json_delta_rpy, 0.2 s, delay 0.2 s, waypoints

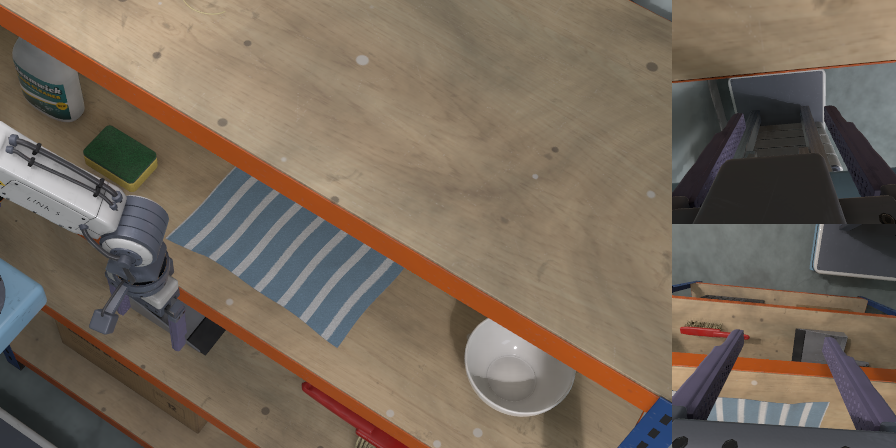R 387 -440 1083, 0 0 -100, 0 100 0, 80. L 436 -57 998, 0 0 -100, 0 -100 0, 80. Camera -61 -917 2434, 46 23 -86, 55 -84 7

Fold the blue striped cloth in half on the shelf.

{"right": {"position": {"x": -0.1, "y": -0.1, "z": -26.0}}, "left": {"position": {"x": 0.0, "y": -0.1, "z": -26.0}}}
